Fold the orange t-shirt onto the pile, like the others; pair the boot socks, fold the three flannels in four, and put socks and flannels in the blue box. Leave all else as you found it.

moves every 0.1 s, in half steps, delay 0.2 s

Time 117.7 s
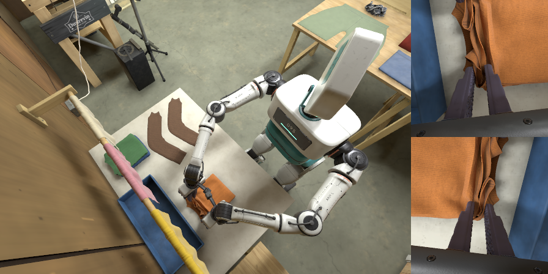C565 R473779294489597477429476434018e506709381 L493779272472596501572520566018e586710261

R499500498498500501500 L497500500498500501500
R495500496497500502500 L495500496
R492500493496500505500 L491500492497500502500
R488500487495500506500 L486500488496500505500
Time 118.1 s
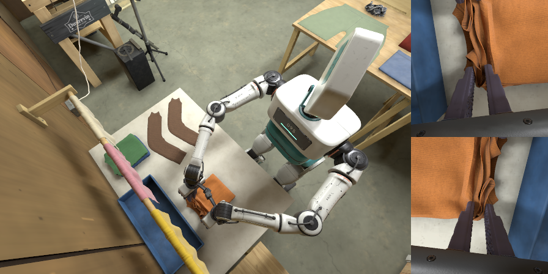C565 R473779294488596476429475434018e506709380 L493779272472596500572521566018e586710261

R484500485495500506500 L484500485496500505500
R481500482494500505500 L481500482
R480500480494500505500 L481500482497500502500
R480500483495500506500 L482500483495500504500
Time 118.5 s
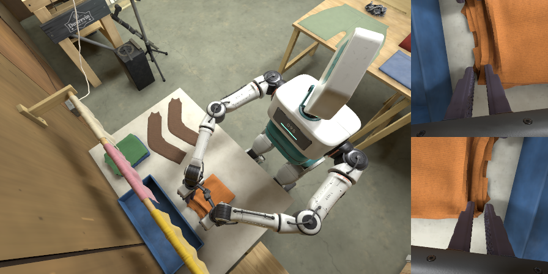C565 R470779292485595473430470435018e506709380 L490779269469595498571524566018e586710262

R482498483495500506500 L482500483496500505500
R486500485495500506500 L485500486496500505500
R489498488495500506503 L487498490496500505503
R494492495 L494492495495500504500
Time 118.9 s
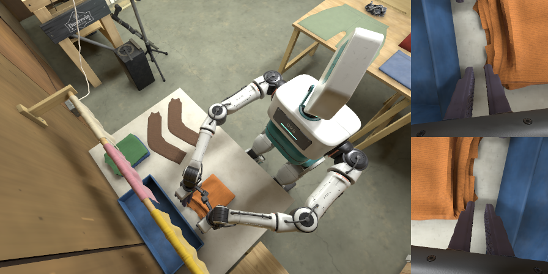C565 R466778287481593469431464437018e508710378 L486779265467594496570528565018e584710264

R497484500497500502505 L499484498497500502505e508484494
R501468502497500502500 L501466502498500504500
R502454503 L503454500498500504500
R502454503 L504456502497500502500
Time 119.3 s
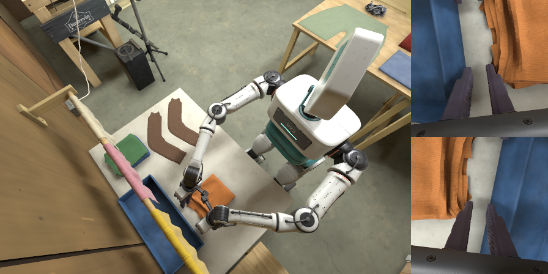C565 R465776286478591466433461438023e507710378 L485776264464593493570532564023e584709263

R502466503500500500500 L502466503
R501484502 L502482503
hold
R502500499
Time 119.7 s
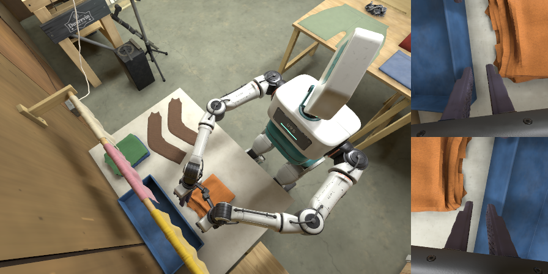C565 R465768287477591466433460438023e506705381 L485767264462592491569534564023e585705262

hold
R501500502500500500503 L500500500500498500504
R499498506 L501500504503494500500
R497496512501500502508 L506500511503490500512
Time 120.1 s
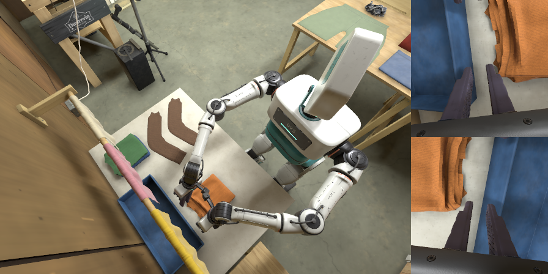C565 R465767287477591466433460438023e506705381 L486767264463592492569534564023e586704262

R495492524501502502500 L512500519504478499500
R495488534503502500504 L515500526509468498516
R495486541504502499500 L515500531512464499500
R498486541504502499505 L515500531512464499508e500488503
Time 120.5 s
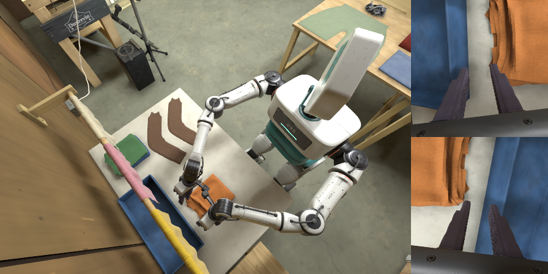C565 R465766290476591466433460438035e504704384 L487767267464593490560532573043e586704261

R501486542503502500500 L517502530510464497500
R502488543503502500504 L514500529510464497508
R503488545506504501500e490478537 L514500529510464500500
R506488545506504501505 L513502528510466500509
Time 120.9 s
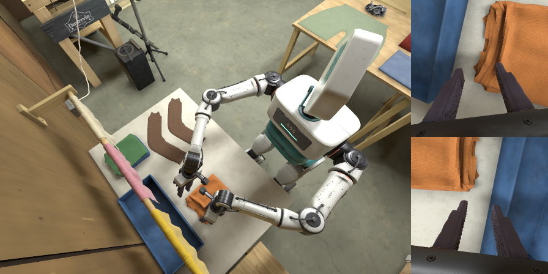C565 R465763300475592469432461438044e501702392 L491768274468594488538524589059e585702262

R507486547504502499500 L512502526510464497500
R506488548504502499504 L511502529510464497508
R509488548504502499500 L510500527512464499500
R511490549504502499505 L511500524512464499508
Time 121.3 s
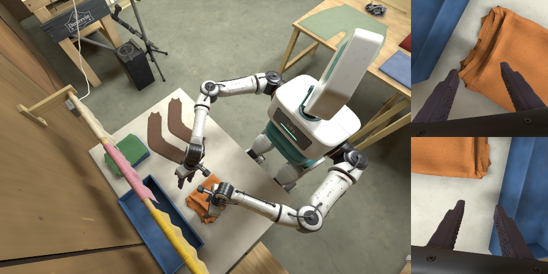C565 R466760310474593473431463439053e498698401 L493768280472595487512517598076e584702264

R511488549504502499500 L511502524509464498500
R511488549504502499506 L509502526509466498506
R513488550504502499500 L508502524510466500500
R514488552503502500507 L507502522510466500503
